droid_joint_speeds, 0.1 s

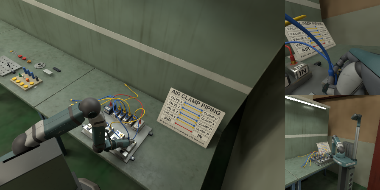R joints 103 58 126 -72 55, -25 -527 59, 34 -71 -62, -80 -56 20, 3, tips 19 33 105, 19 59 105, 7 43 69. Torso joints 700. Base. Camera -568 -117 1156, 54 -48 -70, -60 -80 9

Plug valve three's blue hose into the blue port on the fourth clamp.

[0.01, -0.02, 0.03, -0.01, 0.00, 0.94, -0.004, -0.014, 0.006, -0.005, 0.011, 0.005, 0.000, 0.000, 0.000, 0.001, 0.000, 0.000, 0.00]
